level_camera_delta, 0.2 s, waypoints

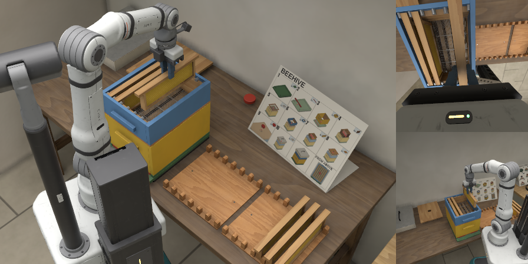R -99 1143 1334, 0 100 0, 73 0 -69, 21. Base. Camera 1552, 0 73 68, 100 0 0

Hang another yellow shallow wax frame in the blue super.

R461502542501500501479 B500500500
